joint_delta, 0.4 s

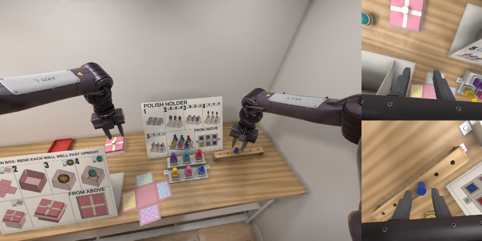R joints 98 45 -124 73 -64 14 -28, 553 -363 102, -1 1 -100, 55 84 0, 34. L joints 110 22 -127 67 -69 28 144, 610 204 214, 0 0 -100, 17 -99 0, 40. Torso joints 781. Base. Camera 140 -14 698, 73 -10 -68, -14 -99 0

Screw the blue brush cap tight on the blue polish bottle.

R500496491497508500460500 B500500500
